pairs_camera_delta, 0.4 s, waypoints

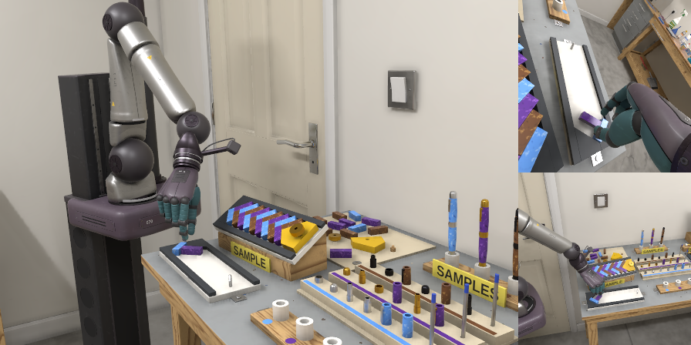R -152 127 1176, 4 97 22, -24 22 -94, 9, tips 15 29 125, 15 65 125, 7 42 72, -10 40 63, -21 39 58. Base. Camera 1295, -4 -97 -22

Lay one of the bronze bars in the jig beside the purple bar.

position x=+130 y=-101 z=+59 rotation rx=-1.4 ry=-27.8 rz=-6.5 thumb thumb_x=+0 thumb_y=+1 thumb_z=+0 index index_x=+0 index_y=-1 index_z=+0 middle middle_x=+0 middle_y=+2 middle_z=+2 ring ring_x=+0 ring_y=+0 ring_z=+3 little little_x=+0 little_y=+0 little_z=+1 | base forward=+0 left=+0 turn_left=+0.0
